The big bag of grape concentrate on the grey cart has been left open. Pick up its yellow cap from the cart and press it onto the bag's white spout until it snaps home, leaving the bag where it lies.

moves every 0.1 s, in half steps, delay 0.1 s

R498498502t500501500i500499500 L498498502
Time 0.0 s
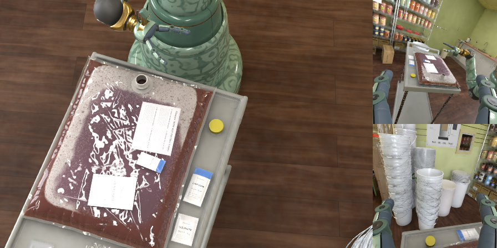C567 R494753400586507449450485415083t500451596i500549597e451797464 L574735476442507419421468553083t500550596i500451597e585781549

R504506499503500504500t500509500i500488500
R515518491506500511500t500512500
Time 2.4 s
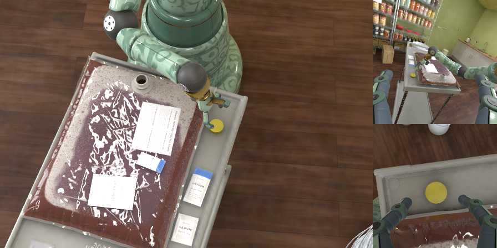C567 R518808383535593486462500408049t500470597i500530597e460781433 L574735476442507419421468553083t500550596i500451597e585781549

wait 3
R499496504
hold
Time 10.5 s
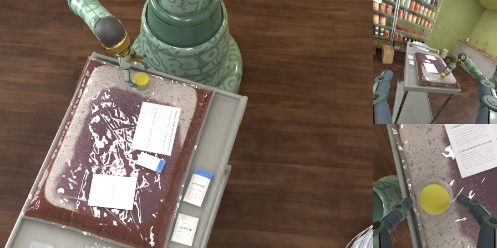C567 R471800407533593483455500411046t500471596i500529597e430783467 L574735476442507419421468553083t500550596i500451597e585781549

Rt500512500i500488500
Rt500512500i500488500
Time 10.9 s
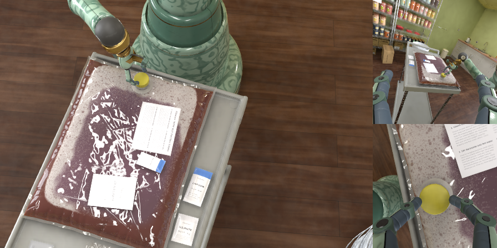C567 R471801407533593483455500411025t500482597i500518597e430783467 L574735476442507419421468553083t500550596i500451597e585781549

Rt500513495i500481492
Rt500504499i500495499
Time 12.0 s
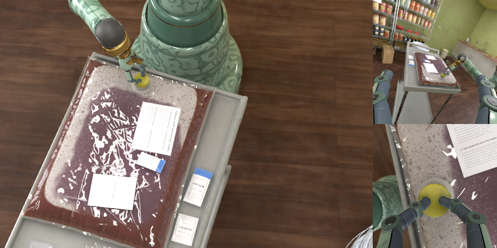C567 R471803407533593483455500411008t500490596i500509596e430783468 L574735476442507419421468553083t500550596i500451597e585781549

R498518500500500500500t500502499i500497499
R498522500t500506498i500491497
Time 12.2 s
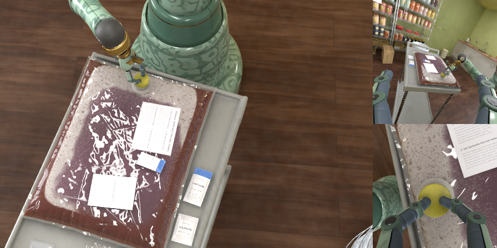C567 R471803407533593483455500411008t500490596i500509596e430783468 L574735477442507419421468553083t500550596i500451597e585781549

R498522500t500510496i500485493
Rt500514494i500479489
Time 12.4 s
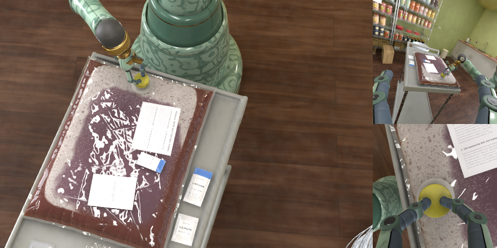C567 R471803407534593482455499411007t500491594i500509595e430784468 L574735477442507419422468553083t500550596i500451597e585781549

R495520497t500514493i500482488
Rt500512495i500487492
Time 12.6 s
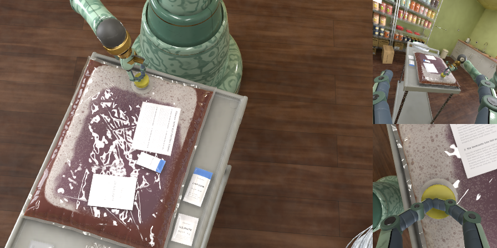C567 R472804408534593483455500411000t500494592i500501592e431784468 L575735477442507419422468553083t500550596i500451597e585781549

Rt500509498i500491495
Rt500508499i500492496
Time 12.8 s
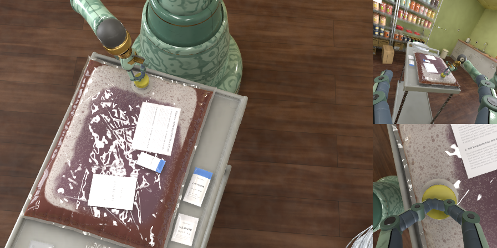C567 R472804408534593483455500411000t500495592i500500592e431784468 L574735477442507419422468553083t500550596i500451597e585781549

Rt500507499i500492496
R498500498500500500500i500493496
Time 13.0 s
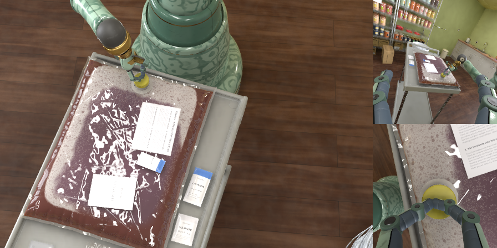C567 R472804408534593483455500411000t500494592i500501593e431784468 L574735477442507419422468553083t500550596i500451597e585781549

hold
Rt500508498i500492496
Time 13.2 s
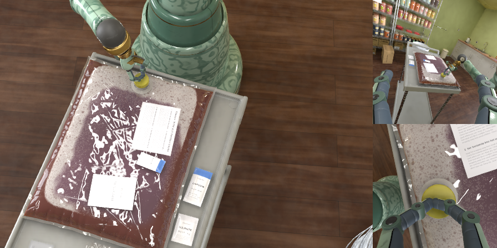C567 R472803407534593484455501411000t500495593i500501593e431784468 L574735476442507419422468553083t500550596i500451597e585781549

Rt500508497
R498504500i500491495 L498500502
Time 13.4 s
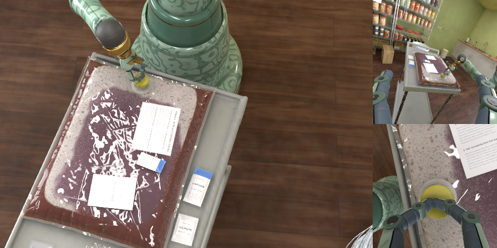C567 R472803407534593483455500411000t500495594i500502593e431784468 L574735476442507419422468553083t500550596i500451597e585781549

Rt500493503i500509503
R498490500t500478503i500521503
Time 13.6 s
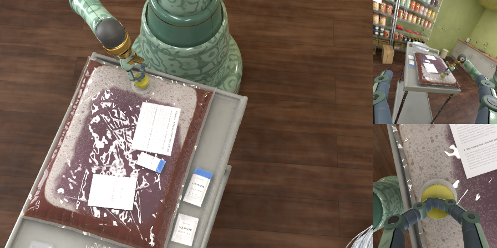C567 R472803407534593483455500411000t500495594i500502594e431784468 L574735477442507419421468553083t500550596i500451597e585781549

R496468499t500461501i500532503
R497444505494500491500t500458497i500538501
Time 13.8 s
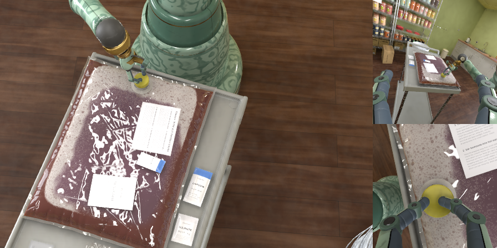C567 R471802407534593483455500411019t500483597i500513596e430784468 L574735476442507419421468553083t500550596i500451597e585781549

R497428517490500480500t500474499i500531500
R498426529486500472500t500491500
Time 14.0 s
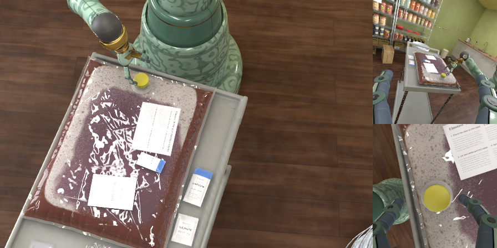C567 R471795408538590481455500411070t500455595i500536598e430783467 L574735476442507419421468553083t500550596i500451597e585781549

R501432535484500471500t500499501
R500446533487502474500e502508530
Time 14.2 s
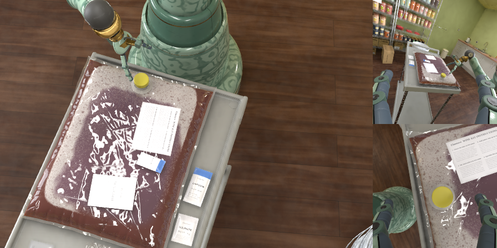C567 R471787411548585476455500411083t500450596i500548597e430784470 L574735476442507419421468553083t500550596i500451597e585781549

R501462524490502482500e489494527
R499478515494500489500e489490518
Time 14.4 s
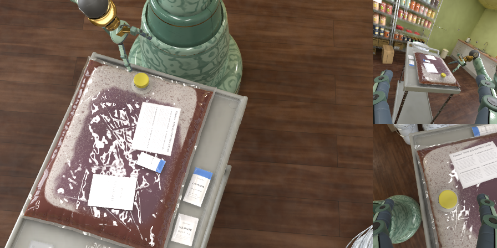C567 R472782414555579472454500411083t500450596i500549597e431785473 L574735476442507419421468553083t500550596i500451597e585781549

R500490508
hold
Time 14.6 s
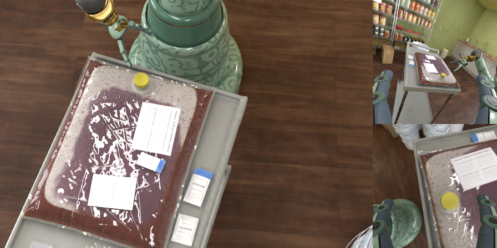C567 R472780415557577471454500411083t500450596i500549597e429784475 L574735476442507419421468553083t500550596i500451597e585781549

hold
R498500500
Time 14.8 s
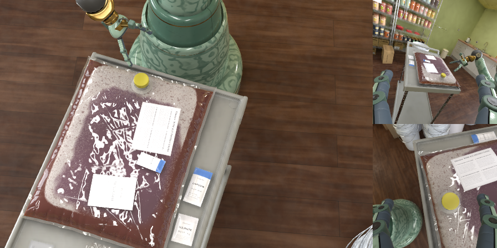C567 R472780415557577471455500411083t500450596i500549597e429784476 L574735476442507419421468553083t500550596i500451597e585781549

hold
hold
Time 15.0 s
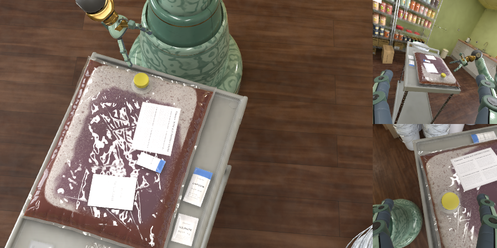C567 R472780415557577471455500411083t500450596i500549597e429784476 L574735476442507419421468553083t500550596i500451597e585781549

hold
hold
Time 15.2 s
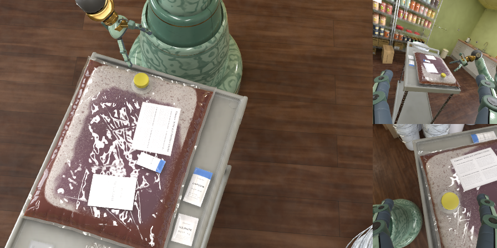C567 R472780415557577471455500411083t500450596i500549597e429784476 L574735476442507419421468553083t500550596i500451597e585781549

hold
hold
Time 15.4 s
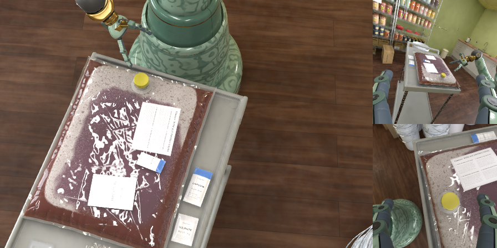C567 R472780415557577471455500411083t500450596i500549597e429784476 L574735476442507419421468553083t500550596i500451597e585781549

done
